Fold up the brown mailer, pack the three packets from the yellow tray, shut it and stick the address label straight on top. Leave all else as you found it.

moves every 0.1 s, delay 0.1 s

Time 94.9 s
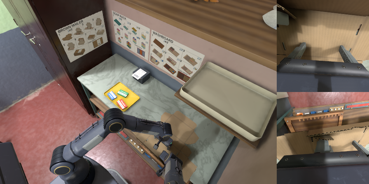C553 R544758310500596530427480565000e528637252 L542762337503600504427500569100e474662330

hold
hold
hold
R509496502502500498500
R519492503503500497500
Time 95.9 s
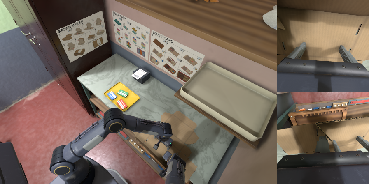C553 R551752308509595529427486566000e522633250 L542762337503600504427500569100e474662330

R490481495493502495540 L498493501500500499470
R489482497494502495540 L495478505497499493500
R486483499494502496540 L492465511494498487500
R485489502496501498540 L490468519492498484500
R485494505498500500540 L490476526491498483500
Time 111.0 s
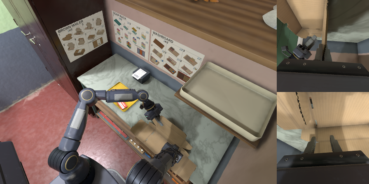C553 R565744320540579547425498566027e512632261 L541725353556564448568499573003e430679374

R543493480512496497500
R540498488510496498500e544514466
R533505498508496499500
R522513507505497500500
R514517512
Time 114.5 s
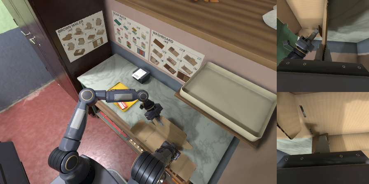C553 R558755325536585538426501568000e510639273 L541725353557564448568499573003e430679374

R490483490493484501500
R492482489493483500500
R493481488493482500500
R494481488492482500540
R497484489493482500540
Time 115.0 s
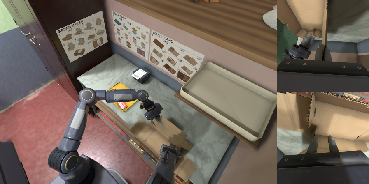C553 R553745319523591535408508539044e518632253 L541725353557564448568499573003e430679374

R499488491493482500539
R500493492493482500500
R500496495493482500500
R500498496493482500500
R500498496493482500500
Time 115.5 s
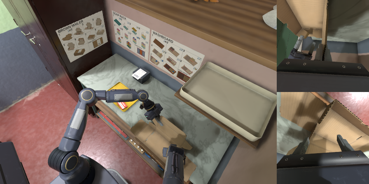C553 R553741316512595529401511505083e525633244 L541725353556564448568499573003e430679374

R501498495493483500500
R502498495493483499500
R502499496493482499500
R502498496493482500500
R502498495493482500500
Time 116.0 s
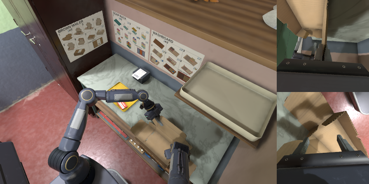C553 R554740314505598519405510472083e529636244 L541725353556564448568499573003e430679374

R502499495493482500500
R502499495494482500500
R503498495494482500500
R503498495493482499500
R503499495493483499500
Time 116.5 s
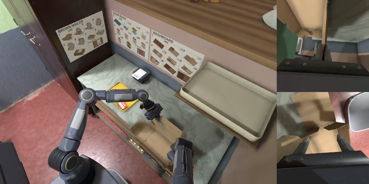C553 R556740311501600509418506443083e532638244 L541725353556564448568499573003e430679374

R502502496494485500500
R502505496495488500500
R501504498497493500500
hold
hold
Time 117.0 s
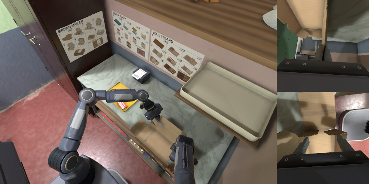C553 R557741310500600500432500427083e534641247 L541725353556564448568499573003e430679374

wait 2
R500506497 L497507496
R500511495 L496507494
R499512495
R499508498500500500491
R501505500
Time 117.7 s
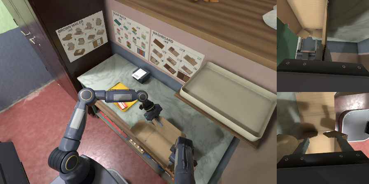C553 R557745309500600500432500427083e535642248 L540725352557564448568498573003e429679374

R502506501500500499481
R503507502
R503509503501500499472
R504510503
R503509502501500500490 L499506498
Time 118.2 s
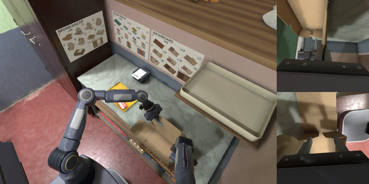C553 R558747310500600500432500427054e536644250 L540725352557564448568499573003e429679374

R502510501500500500500 L499503497
R502509502 L499501498498500502500
R497508502 L502500501494500505500
R492507504500500500510 L505500504490501509500
R490507506500500500500 L507501506488501511500
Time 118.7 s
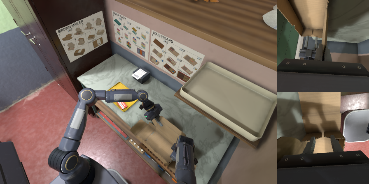C553 R559748312501600500432500427045e537645251 L540725353555564447568502573003e431680374

R490506504500500500518 L508501506487500511500
R491506502 L508502506488500511500
R492509501499500501512 L507502504487501512500
R492508501 L507502504487501511500
R494509499 L506503503488502511500
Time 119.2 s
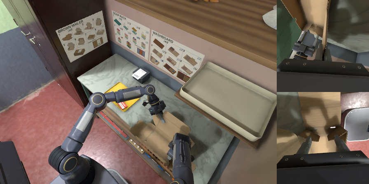C553 R555747316501600501432501427073e536644253 L545725358544561434564530570003e445686370

R494508498 L504501500492502507500
L501500497496501503500
hold
hold
hold
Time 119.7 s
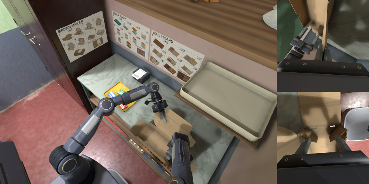C553 R555748316501600500431501427074e535644254 L547727360538558428561543566003e455692366

L499499495499501501515
hold
L499499496
L499499496498501501500
hold
hold
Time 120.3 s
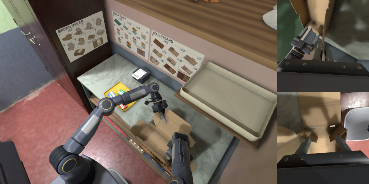C553 R555748316501600500431501427074e535644254 L547726359537558427562544566018e455692365

L497499500501500499500
L489498502506500495500
L477496506510500491500
L466496515511500490500
R497507497500500500503 L461498523509500491500
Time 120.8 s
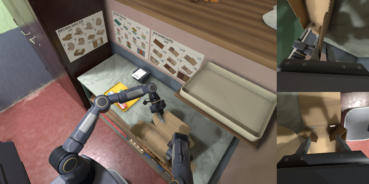C553 R555748316501600500431501427074e535644254 L541726361542561433565532569018e440685372

L459500528507500493500
L459502530505499495482e460499511
L471506522501495499500e469502507
L484509512496489503500e478503505
L493512506493486505500
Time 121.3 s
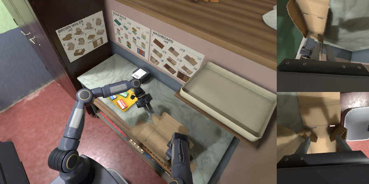C553 R554748316501600501431501428076e535644254 L523727374549563440565520574018e423684377

L496514504492484505500
L497514503493484505500
L497513503493484506500
L497514504492484506500
L497515504492484506500
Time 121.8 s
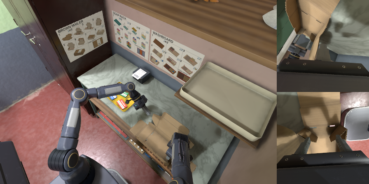C553 R554748316501600501431501428076e535644254 L521734376560560447539536585000e414684378

L497514503492484505500
L498513502493484505500
L499515501494483505500
L500516500495483505500
L502519498496482504500
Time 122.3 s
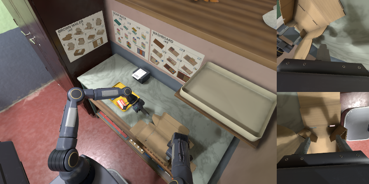C553 R554748316501600501431501428076e535644254 L520743378569560459506551586000e409682378

L504521497497482503500
L506520495499482503500
L509517494499483503500
L517512491499485503500
L522508489500488503500
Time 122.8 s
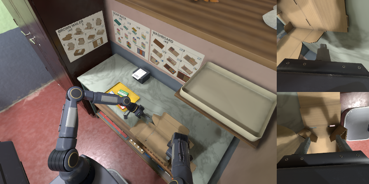C553 R554748316501600501431501428076e535644254 L523753376575563480476554580000e413677376

L510503485503491504500
L491500482506493505500
L482499480508493507500
L483500479509492509500
L487500478509492510500
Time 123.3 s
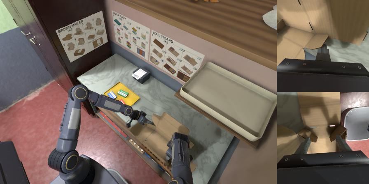C553 R554748316501600500431501428076e535644254 L523755368571571498458544579000e426657365

L492500476507492510500
L498499475506493511500
L504499476505493511500
L509499476504494511500
L512500478505494510500
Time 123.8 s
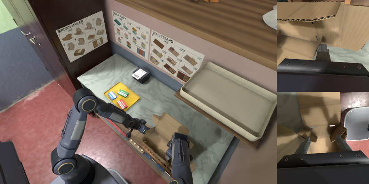C553 R554748316501600501431501427076e535644254 L521755357556582515441526576000e449640334

L516500480506494509500
L518499483506495507500
L519499488504497505500
L517500496503499503500
L516501500502499502500
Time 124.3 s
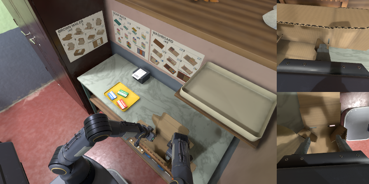C553 R554748316501600501431501427076e535644254 L529754349544586526432513573000e463641309

L515500500501499502500
L516500500501499502500
L514500501
L509500500501500500500
hold
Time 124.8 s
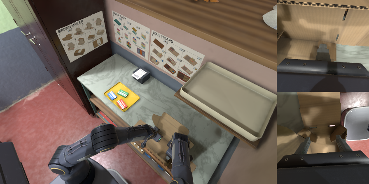C553 R554748316501600501431501427076e535644254 L537755349541587529431508572000e469646302

hold
hold
R498507497499499500500 L491498496
L483496491
L479491488499500500500
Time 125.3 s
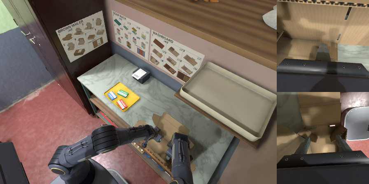C553 R554748316501600501431501427077e535644254 L536754348541586530431508572000e468644301

L479486489
L479478489498500501500
L477475490498500502500
L469481491497500503500
L459489490496500503500
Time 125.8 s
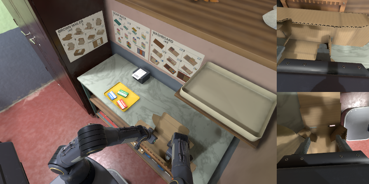C553 R554748316501600501431501427076e535644254 L524745343540588527431509572000e455634298

L453495491496500504500
L453500491496500504500
L457508493497500504500
L463516495497500503500
L475526497
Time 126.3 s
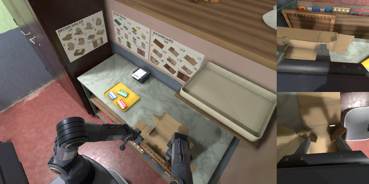C553 R554748316501600501431501427076e535644254 L503744339535591522430509571000e444627301

L489529501
L503520509499500501500
L512507517499500502500
L517500520498500502500
L519499518497500502500
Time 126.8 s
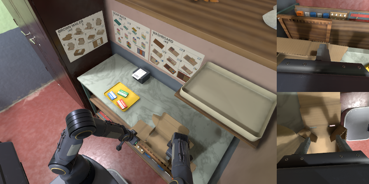C553 R554748316501600500431501427076e535644254 L499755342532593519430509571000e449631311

L521499513497500503500
L524499508497500503500
L526499500497500503500
L526499494496500503500
L524499488494500505500
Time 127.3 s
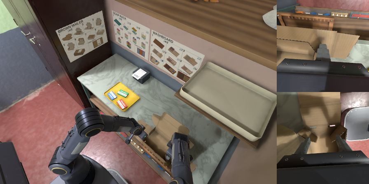C553 R554748316501600501431501427076e535644254 L511755348527595514430510570000e456636314

L521500484493500506500
L514500482494500506500
L505500482496500505500
L500500483497499504500
L500499483497499503500
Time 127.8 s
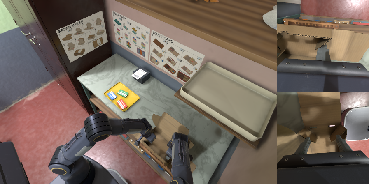C553 R554748316501600501431501427076e535644254 L520755340517599504429509569000e462641311

L501499482497500503500
L500500484497500503500
L499500489498500502500
hold
hold
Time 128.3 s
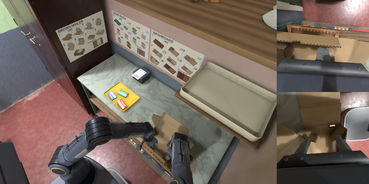C553 R554748316501600501432501427076e535644254 L520755332511599499428508568000e464641307

hold
hold
hold
L499500501
hold
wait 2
